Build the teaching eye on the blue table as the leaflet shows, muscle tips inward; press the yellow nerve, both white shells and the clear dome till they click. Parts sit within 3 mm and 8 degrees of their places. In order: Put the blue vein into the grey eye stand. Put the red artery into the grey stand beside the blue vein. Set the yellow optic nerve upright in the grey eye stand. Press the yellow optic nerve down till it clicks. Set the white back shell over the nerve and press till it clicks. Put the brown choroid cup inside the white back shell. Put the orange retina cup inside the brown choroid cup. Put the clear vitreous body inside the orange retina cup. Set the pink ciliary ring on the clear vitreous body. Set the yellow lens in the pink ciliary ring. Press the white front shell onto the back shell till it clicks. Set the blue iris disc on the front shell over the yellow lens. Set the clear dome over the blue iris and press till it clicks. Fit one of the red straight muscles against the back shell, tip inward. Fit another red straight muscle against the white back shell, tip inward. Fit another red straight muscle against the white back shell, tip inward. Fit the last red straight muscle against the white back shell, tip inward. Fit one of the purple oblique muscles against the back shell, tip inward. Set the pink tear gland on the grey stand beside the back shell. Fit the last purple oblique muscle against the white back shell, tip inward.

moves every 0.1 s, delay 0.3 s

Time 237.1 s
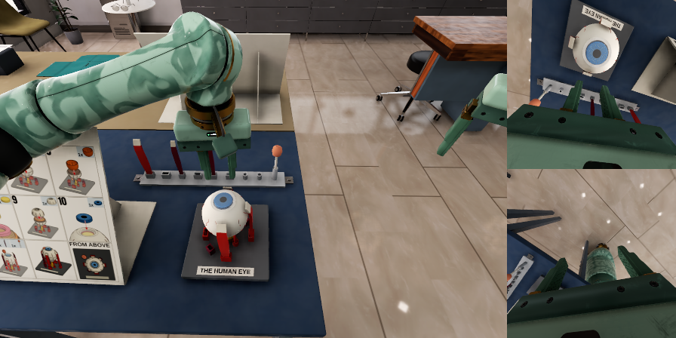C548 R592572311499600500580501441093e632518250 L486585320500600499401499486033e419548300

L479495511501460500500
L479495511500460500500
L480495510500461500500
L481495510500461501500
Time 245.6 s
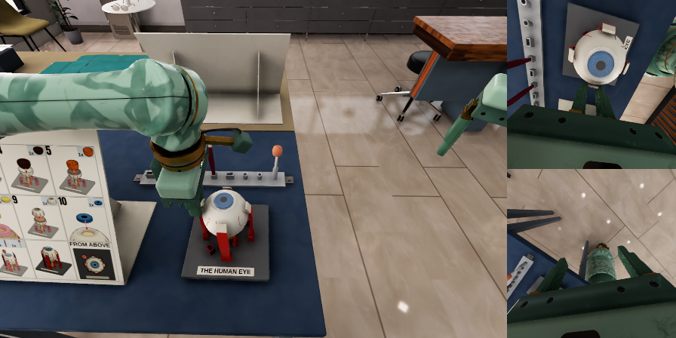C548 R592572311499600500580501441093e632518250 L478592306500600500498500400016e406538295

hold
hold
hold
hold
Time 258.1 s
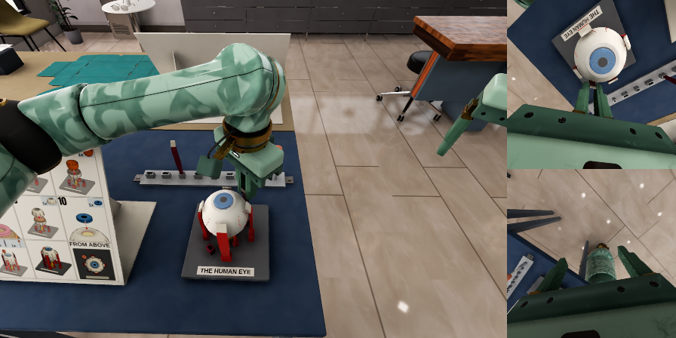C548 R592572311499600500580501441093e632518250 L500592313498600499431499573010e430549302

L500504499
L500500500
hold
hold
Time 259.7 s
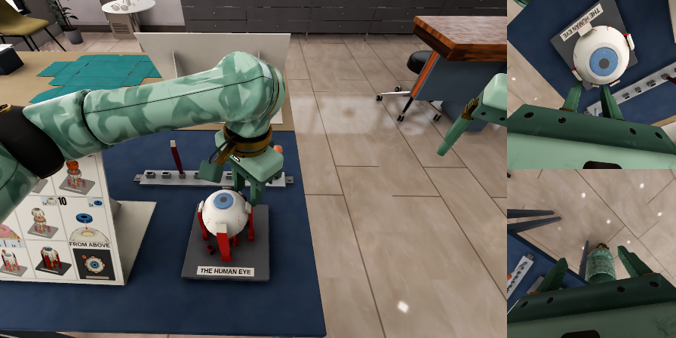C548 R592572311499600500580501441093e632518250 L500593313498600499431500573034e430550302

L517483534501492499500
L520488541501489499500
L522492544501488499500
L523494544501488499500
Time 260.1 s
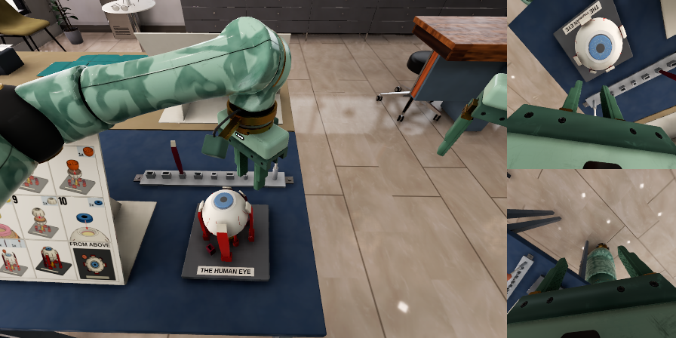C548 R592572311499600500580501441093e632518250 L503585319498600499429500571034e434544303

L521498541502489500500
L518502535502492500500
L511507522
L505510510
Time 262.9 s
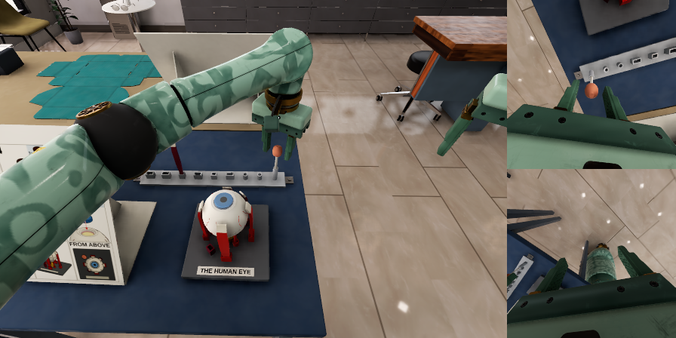C548 R592572311499600500580501441093e632518250 L517597346500600500414500551044e461549301

hold
L500498500
L500489500501500500496
L500478500
L500466500500500500500
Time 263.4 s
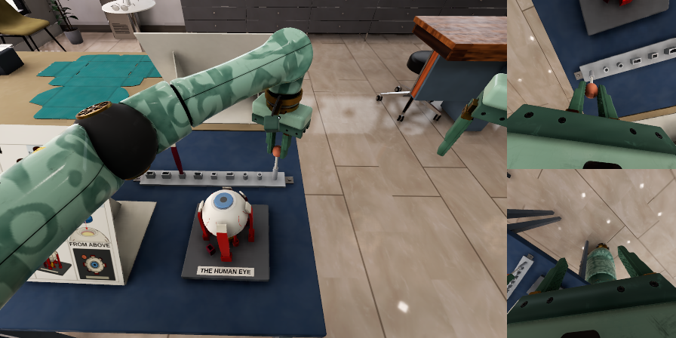C548 R592572311499600500580501441093e632518250 L517597346500600500414501551022e461549301

L498460498499499500500
L488464489500491500500
L476475479500481501500
L468488473500471501500
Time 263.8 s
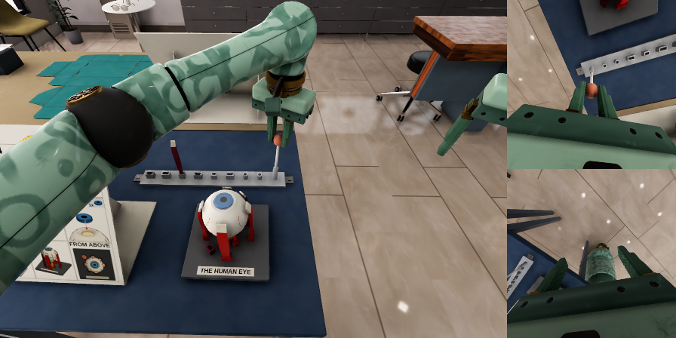C548 R592572311499600500580501441093e632518250 L517586346501600500414500551022e461544301

L467497471499464500500
L469503472499462500500
L470504474499461500500
L470505474499461501500
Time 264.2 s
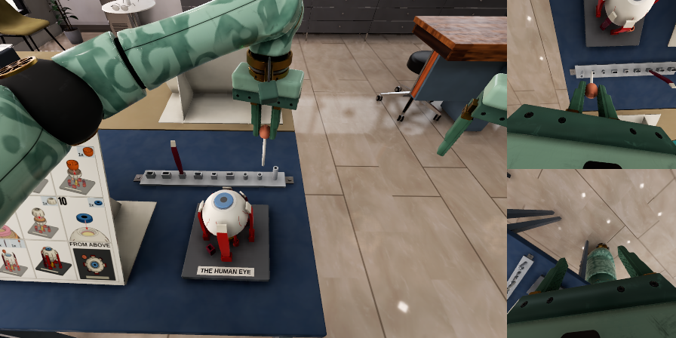C548 R592572311499600500580501441093e632518250 L507578338500600502402500521022e447538303

L470506473499461500500
L469508471499463500500
L469510472499468500500
L478512480499479500500
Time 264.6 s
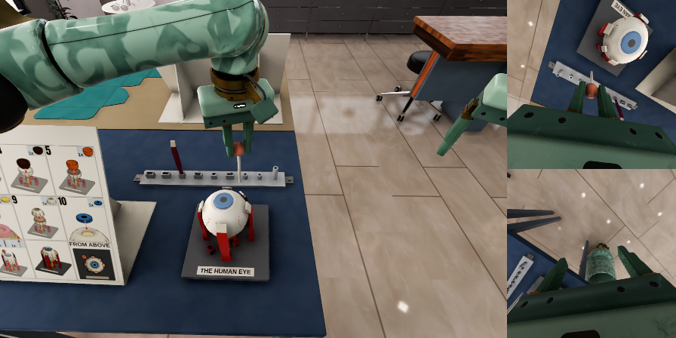C548 R592572311499600500580501441093e632518250 L495579327500600501406500465022e429533302

L488512489499491500500
L495509495499497500500
L497505497
hold
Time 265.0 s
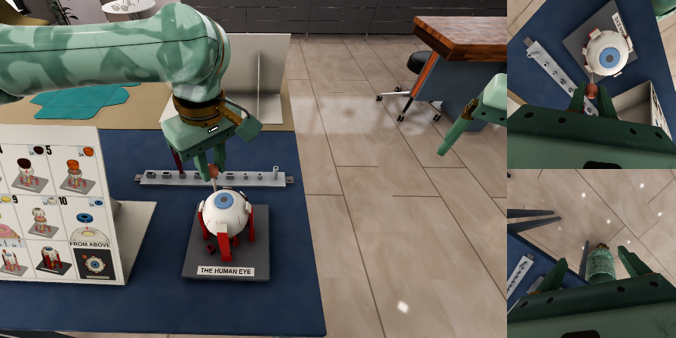C548 R592572311499600500580501441093e632518250 L484584318500600501426500433022e415529298

L500501499
hold
hold
hold
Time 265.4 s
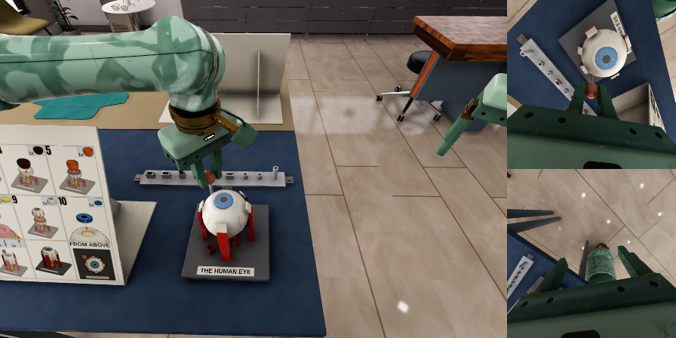C548 R592572311499600500580501441093e632518250 L483586317500600500427500432022e413531298

L499499499
L498500498
L496501497
L495501496
L495501497
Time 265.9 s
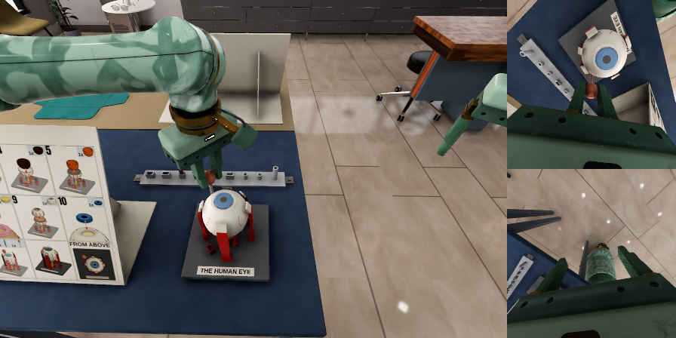C548 R592572311499600500580501441093e632518250 L483586317500600500427500432022e413531298

L497503498
L499505499
L500505499
L500505499
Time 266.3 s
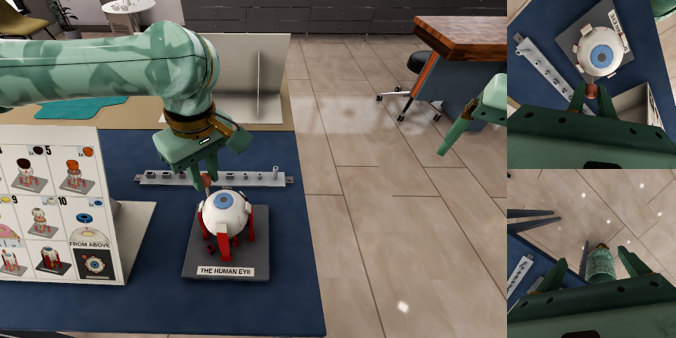C548 R592572311499600500580501441093e632518250 L481587316500600500427500432022e411531297

L500505499
L500505500
L500505500
L500506500
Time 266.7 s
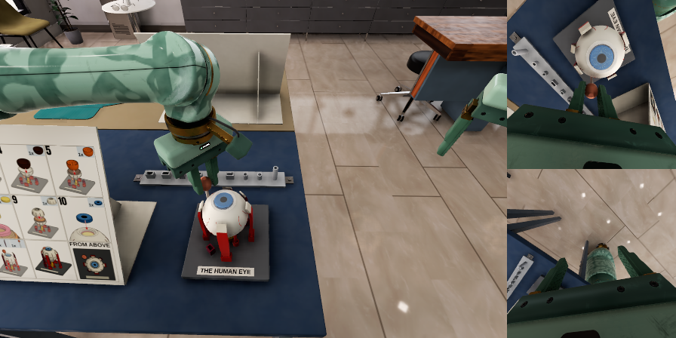C548 R592572311499600500580501441093e632518250 L481589315500600500427500432022e411533297

L500506499
L500505499
L500505500
L500505500
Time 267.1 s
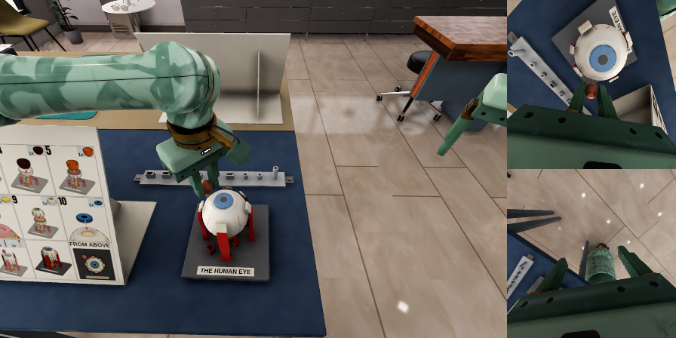C548 R592572311499600500580501441093e632518250 L481592315500600500427500432022e411535297

L500505499
L500505499
L500505499
L500505500
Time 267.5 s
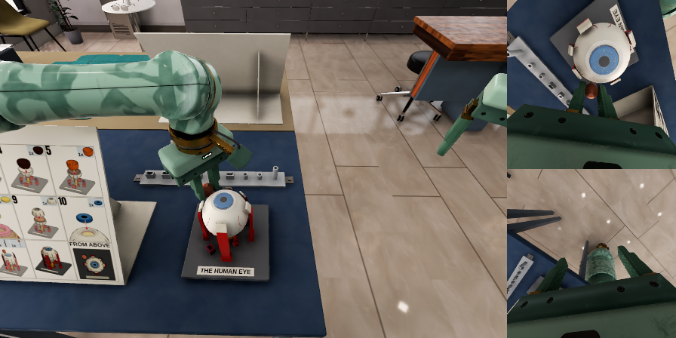C548 R592572311499600500580501441093e632518250 L481594316500600500427500432022e411536297

L500499500
hold
hold
hold
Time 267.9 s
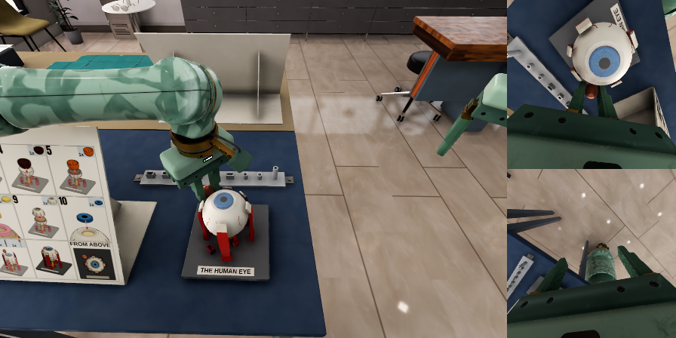C548 R592572311499600500580501441093e632518250 L481595316500600500427500432022e411538297

hold
hold
L500499500500500501511
hold
hold
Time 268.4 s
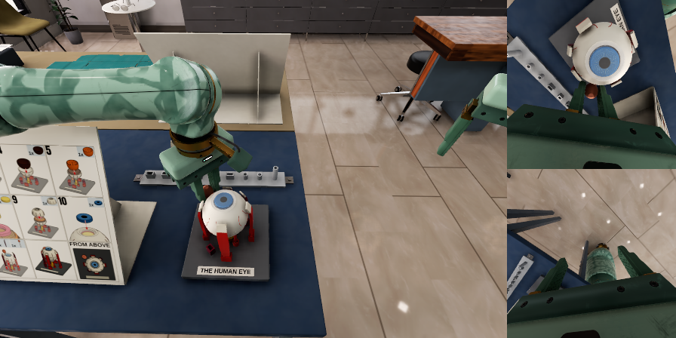C548 R592572311499600500580501441093e632518250 L481595315500600500427500432022e411537297

hold
L499498499
L500489499
L499480501500498500500
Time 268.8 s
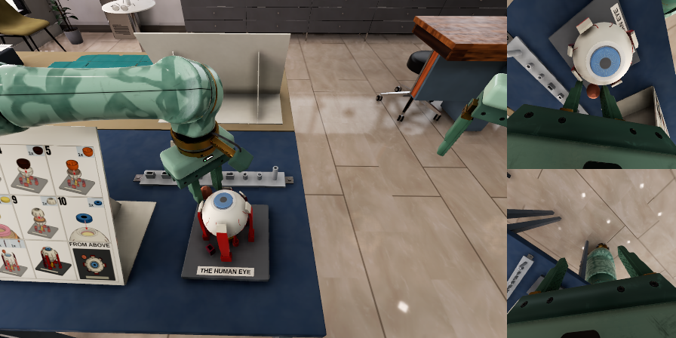C548 R592572311499600500580501441093e632518250 L481595316499600500427499432033e411537297

L494477507500489500500
L489478513500479500500
L487483516500471500500
L487488517500466500500
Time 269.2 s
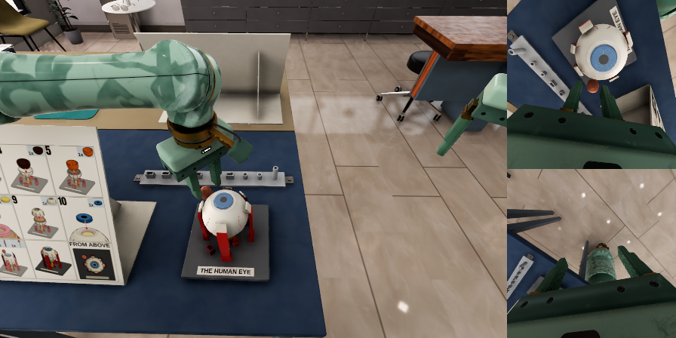C548 R592572311499600500580501441093e632518250 L480590316499600500429499429033e411534297

L488491516500463500500
L489492515500462500500
L489493514501463501500
L489494514501463501500
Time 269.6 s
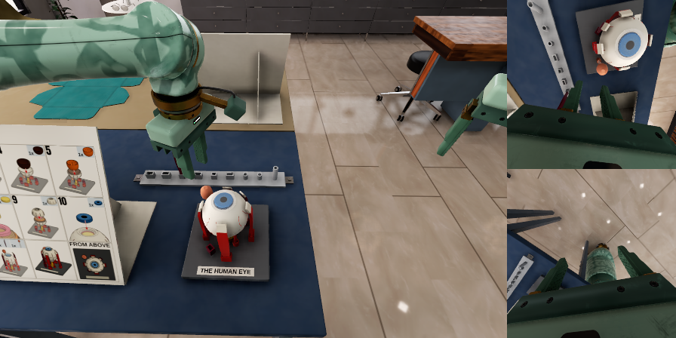C548 R592572311499600500580501441093e632518250 L475583323500600499467499406033e409527295

L489494514500463500500
L489495513500463500500
L490495513500463500500
L490496514501463501500
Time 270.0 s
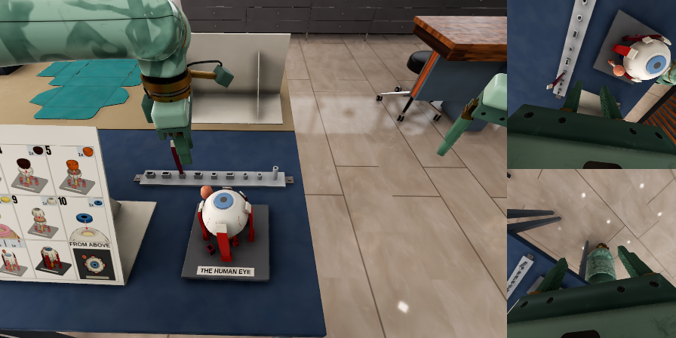C548 R592572311499600500580501441093e632518250 L471580329500600499522500402033e408521294

L489496514501463501500
L488497515500463500500
L487498516500463500500
L486499517500464501500
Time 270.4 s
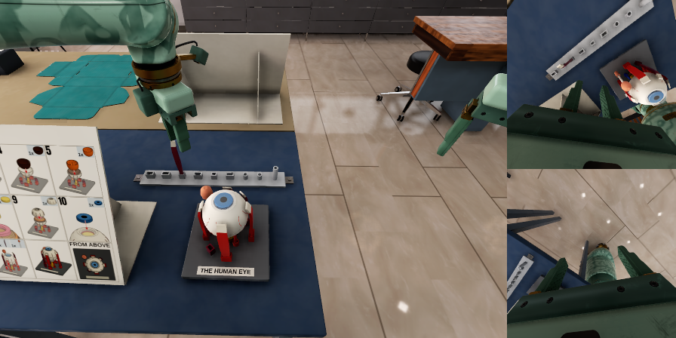C548 R592572311499600500580501441093e632518250 L466579336500600499570500428033e409517292

L487503518501466501500
L488507517501470500500
L491512511500481500500
L496513504500492500500
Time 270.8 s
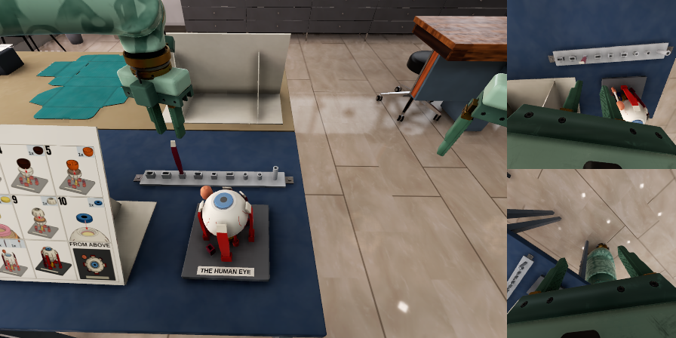C548 R592572311499600500580501441093e632518250 L461578343500600499597500475033e410514292

L499510500
L499505500
hold
L500500499
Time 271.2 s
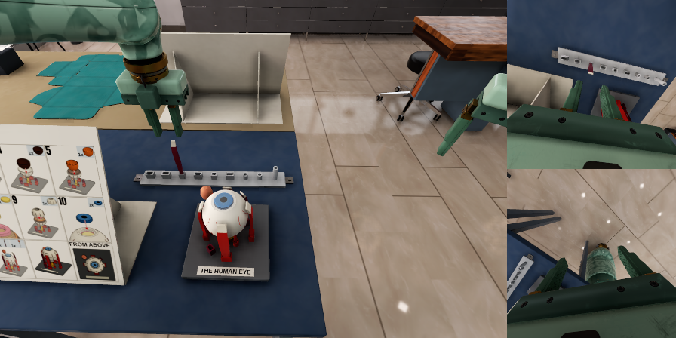C548 R592572311499600500580501441093e632518250 L458583347500600499600500499033e411515293

hold
hold
L499501500500500500494
L498508501501500500500
L497516502
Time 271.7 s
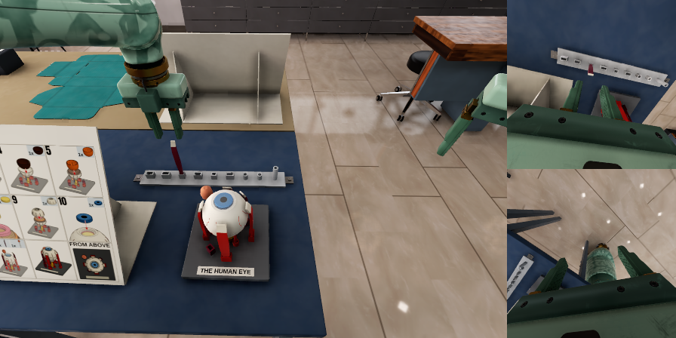C548 R592572311499600500580501441093e632518250 L458584347500600499600500499033e411516293

L497519502
L498517501
L500514499e501505502
L500510499e503501502
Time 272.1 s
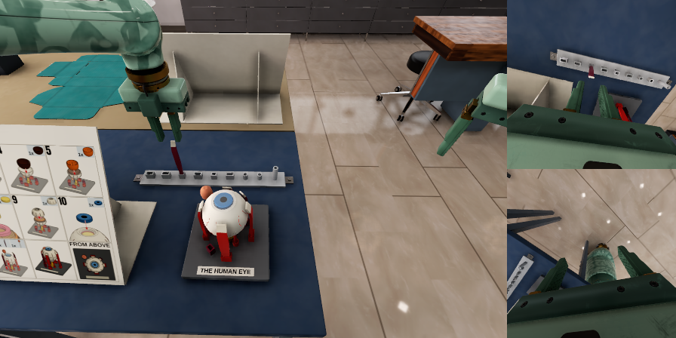C548 R592572311499600500580501441093e632518250 L457588348500600500600500499027e410518294

L500506499e500501500
hold
L500501499
hold
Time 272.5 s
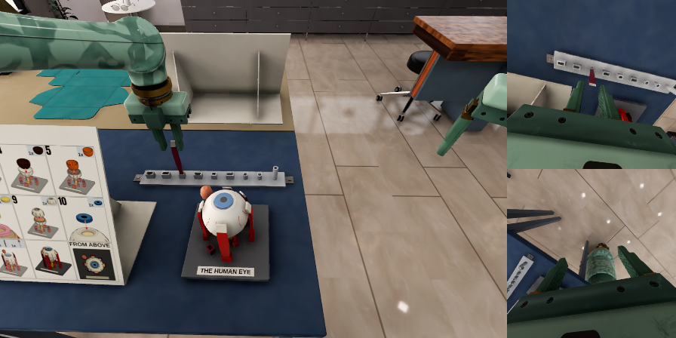C548 R592572311499600500580501441093e632518250 L457594348500600500600500499027e411521295

hold
hold
L500499500500500500480
hold
hold
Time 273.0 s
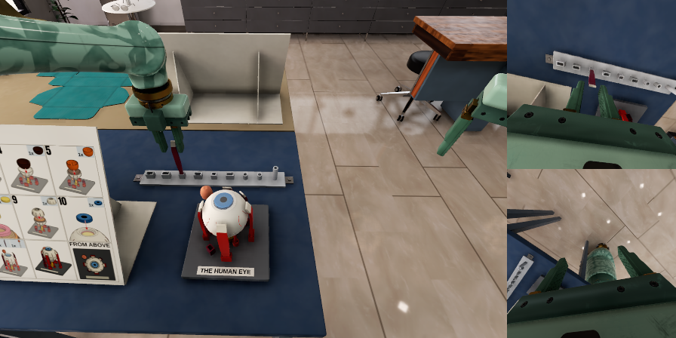C548 R592572311499600500580501441093e632518250 L456595348500600500600500499027e411521295

hold
L500494499
L500485499
L502475494
L505468485500502500500
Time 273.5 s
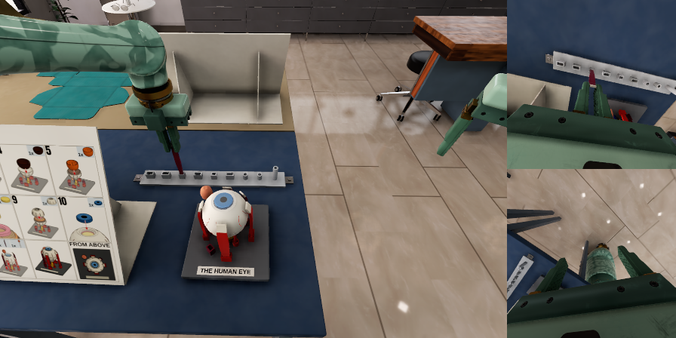C548 R592572311499600500580501441093e632518250 L457595348500600500600500499010e411521295

L509465475500506500500
L512465467500509500500
L514468461500512501500
L516472457500515501500
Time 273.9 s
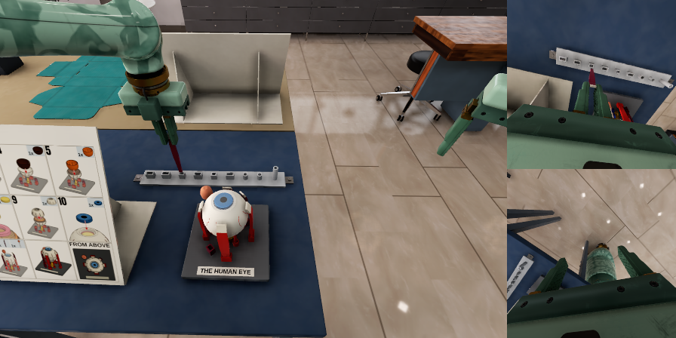C548 R592572311499600500580501441093e632518250 L458586345500600500600500498010e409516292

L517476455499516500500
L518479453499517500500
L519484452499518500500
L520489451499519500500
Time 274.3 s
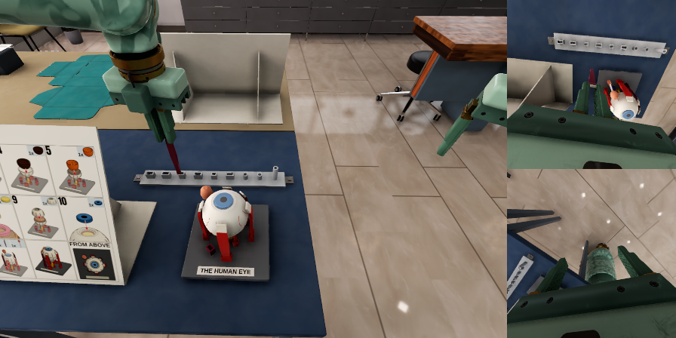C548 R592572311499600500580501441093e632518250 L463572330500600501598501481010e406507286

L520495451499518500500
L521502451499517500500
L519515457499517500500
L516529469499516499500
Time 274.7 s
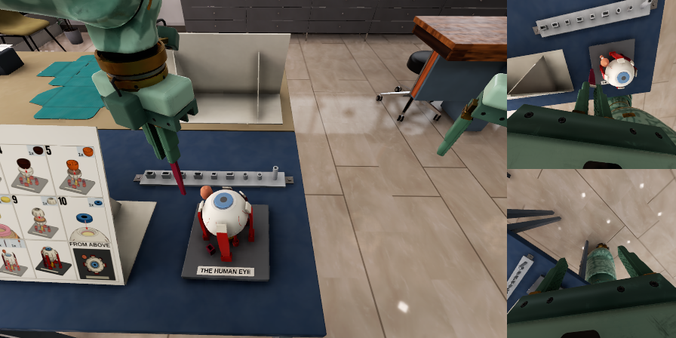C548 R592572311499600500580501441093e632518250 L471566309500600501590501456010e405501282

L509538488499513499500
L499539509499510500500
L494532517499507500500
L495521514500504499500
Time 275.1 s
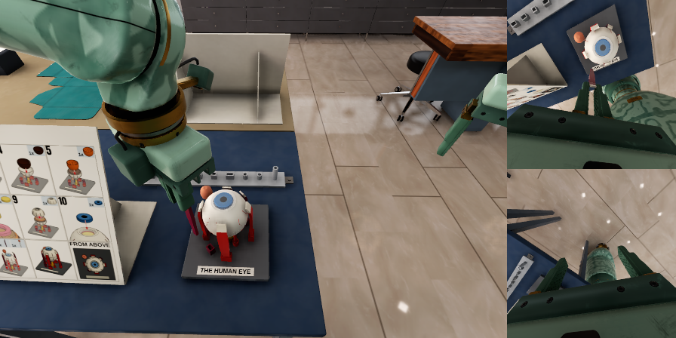C548 R592572311499600500580501441093e632518250 L479572292499600501577501436010e409501285

L497512508
L499507503
L500503501
hold
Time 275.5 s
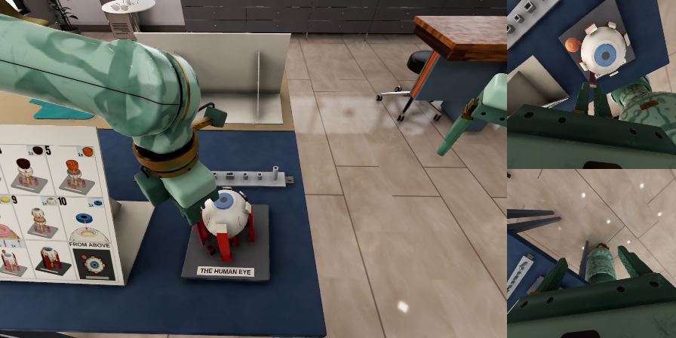C548 R592572311499600500580501441093e632518250 L478585297500600500569500428010e408511290

hold
hold
hold
hold
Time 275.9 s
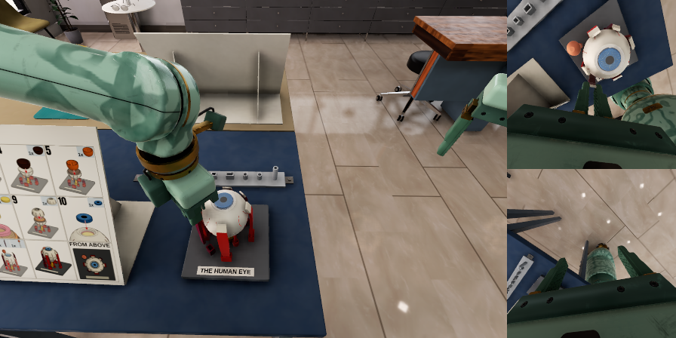C548 R592572311499600500580501441093e632518250 L478587298500600500569500428010e408513291

L501500499
L503500498
L504500497
L505500496
L505500496
L505500497
L504502498
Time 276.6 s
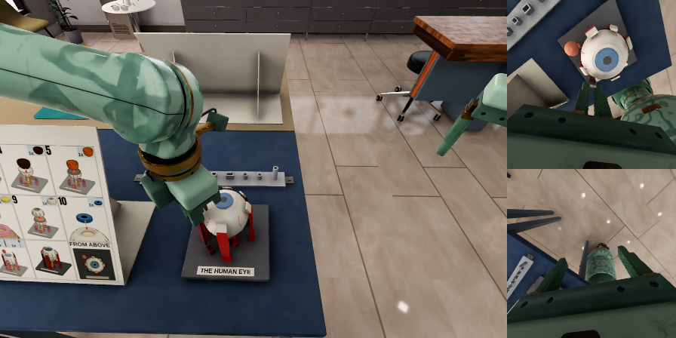C548 R592572311499600500580501441093e632518250 L479587298500600500569500428010e409513291

L502504499
L500505499
L499505499
L500505499
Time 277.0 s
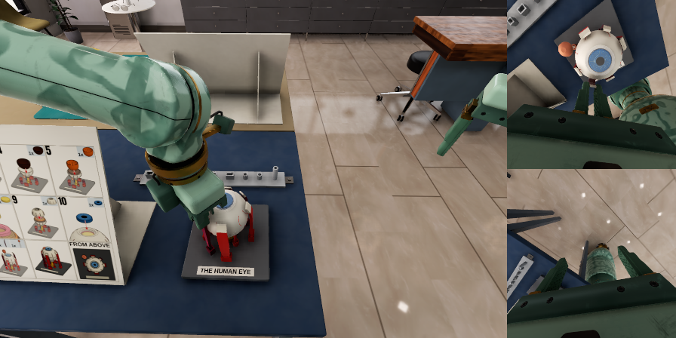C548 R592572311499600500580501441093e632518250 L481588296500600500569500428010e411512292

L500506499
L500506499
L500505500
L500505500
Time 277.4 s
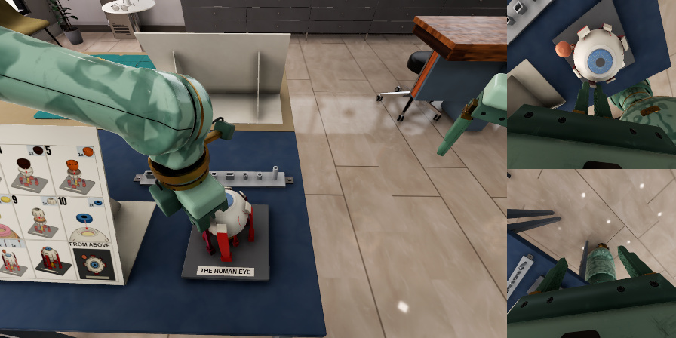C548 R592572311499600500580501441093e632518250 L481591296500600500569500428010e412514293

L500505499
L499505499
L499505499
L500500500
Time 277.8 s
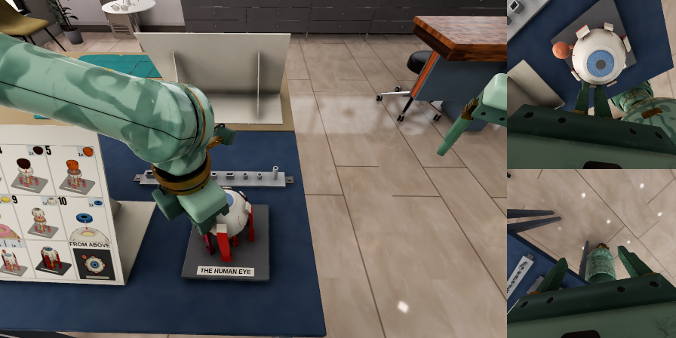C548 R592572311499600500580501441093e632518250 L481593296500600500569500428010e412515293

hold
hold
hold
hold
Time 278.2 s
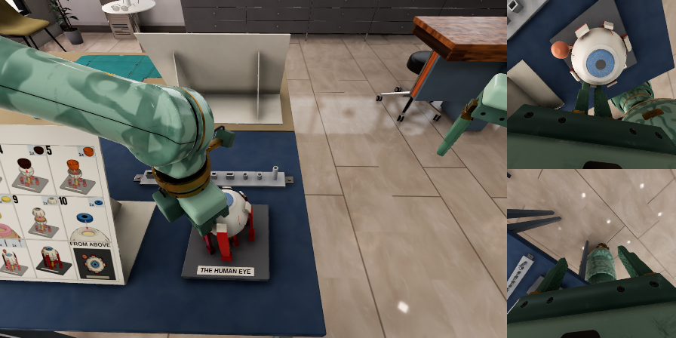C548 R592572311499600500580501441093e632518250 L481593296500600501569500428010e412516294

hold
L499500499500500500510
hold
L500499500
L500499500
